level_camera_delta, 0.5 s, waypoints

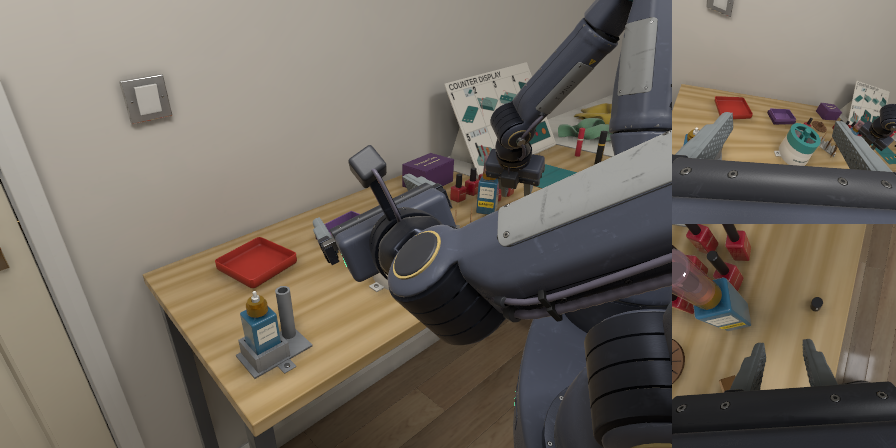R 385 464 979, 28 85 44, 83 2 -56, 40. L 20 241 495, -22 16 96, 92 -30 26, 110. Base. Camera 564, -3 47 88, 100 7 0

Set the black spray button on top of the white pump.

R590529536507496492500 L500500500500500500500 B500500500
